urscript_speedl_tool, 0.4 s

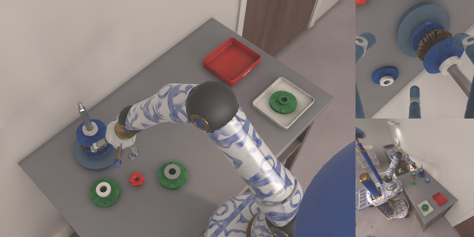R -234 1082 617, -36 90 24, -75 -44 50, 115, tips 0 -66 147, 56 32 148, -57 33 148. Base. Camera 1232, -3 84 54, 100 3 0

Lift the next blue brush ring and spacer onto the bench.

speedl(in_tool([-0.002, 0.070, 0.112, 0.00, 0.00, 0.00]), a=5)
rq_move(36)
set_thumb([0.000, 0.001, -0.003])
set_index([0.003, 0.001, 0.000])
set_middle([0.000, 0.002, 0.000])
set_base([0.000, 0.000, 0.000])
